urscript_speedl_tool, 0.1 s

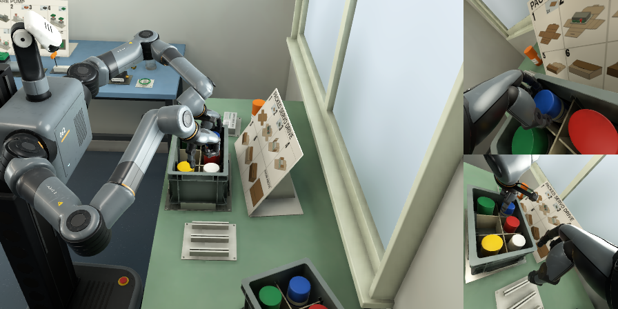R -54 792 1003, 0 100 1, 73 0 69, 38, tips 17 9 124, 27 84 125, 6 44 75, -13 40 66. L -38 907 1288, 0 100 1, -51 1 -86, 31, tips 16 -14 124, 26 -78 125, 6 -45 63, -14 -43 56. Base. Camera 1894, 3 61 79, 100 -4 0

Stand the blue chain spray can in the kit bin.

speedl(in_tool([0.000, 0.000, 0.000, 0.00, 0.00, 0.00]), a=5) # right
rq_move(153) # right
set_thumb([0.000, 0.000, 0.000]) # right
set_index([0.000, 0.000, 0.000]) # right
set_middle([0.000, 0.000, 0.000]) # right
set_ring([0.000, 0.000, 0.000]) # right
speedl(in_tool([0.004, -0.003, 0.035, 0.00, 0.00, 0.00]), a=5) # left
rq_move(213) # left
set_thumb([0.000, 0.000, 0.000]) # left
set_index([0.000, 0.000, 0.000]) # left
set_middle([0.000, 0.000, 0.000]) # left
set_ring([0.000, 0.000, 0.000]) # left
set_base([0.000, 0.000, 0.00])
